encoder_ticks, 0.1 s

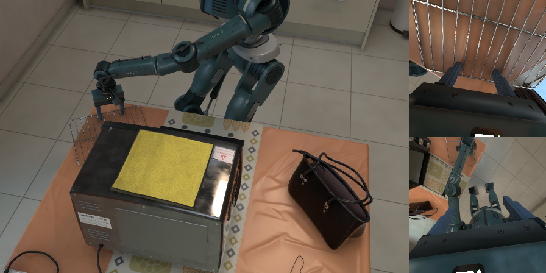R joints 153 0 -110 53 -28 115 -124, 352 2 1375, 0 0 -100, 0 -100 0, 110. L joints 67 -7 -82 31 69 -76 115, 572 8 762, 0 0 -100, 97 -23 0, 72. Torso joints 390. Camera 980 1274 2041, -37 -56 -74, -84 54 2
3793,2051,802,2648,1730,3356,633,110,2812,1974,1118,2401,2833,1185,3358,72,390

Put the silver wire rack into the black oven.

3793,2051,802,2648,1730,3356,633,110,2812,1974,1118,2401,2833,1185,3358,72,390
